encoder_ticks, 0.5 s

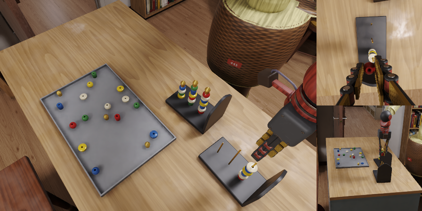R joints -17 22 26 78 -1 54 -52, 644 186 221, 0 -1 -100, -94 34 -1, 21. Torso joints 293. Base. Camera 920 93 668, -46 -31 -83, -55 84 0
1854,2295,2349,2932,2038,2663,1451,21,293,0,0,2048

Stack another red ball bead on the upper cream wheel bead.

1841,2299,2355,2935,2043,2651,1461,18,293,0,0,2048
